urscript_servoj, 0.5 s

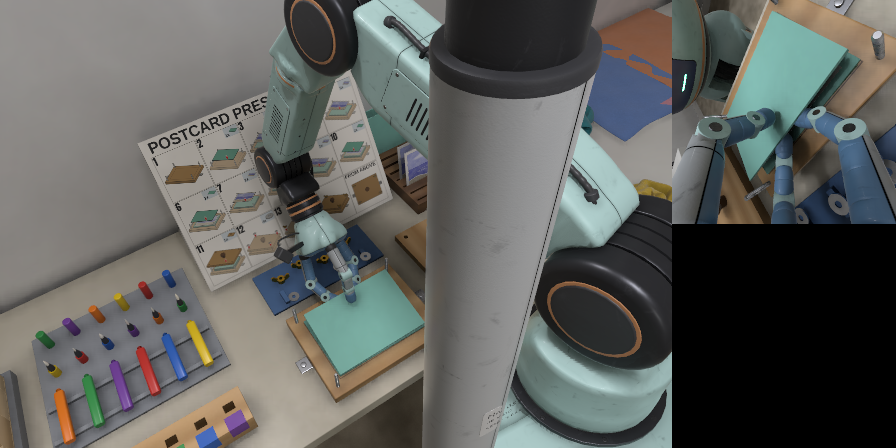R joints -19 58 94 8 68 7, 310 152 829, -70 -8 -71, 70 8 -70, 21, tips 0 -19 147, 16 9 147, -16 9 146. Torso joints 319. Base. Camera -150 318 1559, 63 -22 -75, -42 -90 -8
servoj([-0.3301, 1.0129, 1.6457, 0.1429, 1.1847, 0.1138])
rq_move(218)
set_thumb([0.000, -0.019, 0.147])
set_index([0.016, 0.009, 0.147])
set_middle([-0.016, 0.009, 0.146])
set_torso([0.319])
set_base([0.000, 0.000, 0.0000])

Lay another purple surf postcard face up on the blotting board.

servoj([-0.3289, 1.0148, 1.6325, 0.1413, 1.1948, 0.1148])
rq_move(217)
set_middle([-0.017, 0.009, 0.146])
